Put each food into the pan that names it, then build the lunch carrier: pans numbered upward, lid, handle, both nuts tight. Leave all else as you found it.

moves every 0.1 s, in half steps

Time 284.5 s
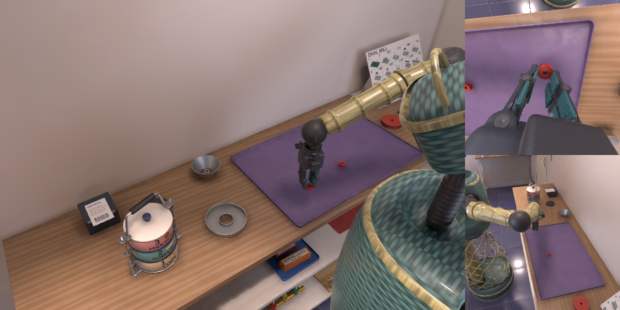C541 R560744498501600500402501480025e671641522

R387462466499504502500e373452519
R385462466499506502500e377456512
R385462466e377464505
R387462466499504502500e382468499
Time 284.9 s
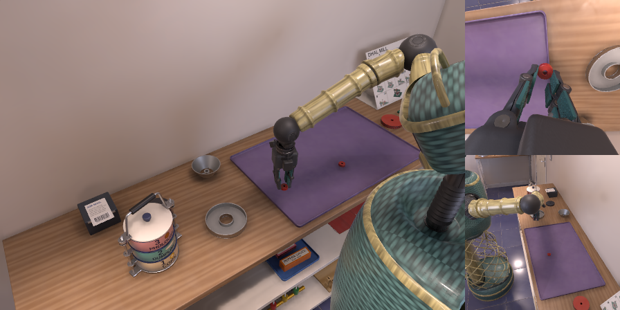C541 R535736490501600500401501483025e643632525

R387462466499506502500e386468492
R387462466499506502500e388476488
R387462466500504500500e391480485
R389462467500504500500e393480479
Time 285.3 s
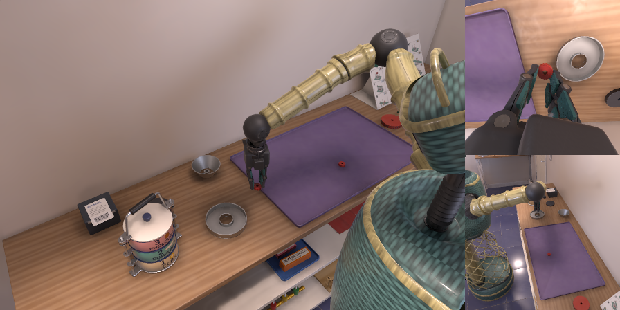C541 R511728483501600500401501487025e617626522

R387462464499504502500e397482474
R387462464501506503500e401484469
R389464467501506503500e402488465
R389464467499504502500e403492463
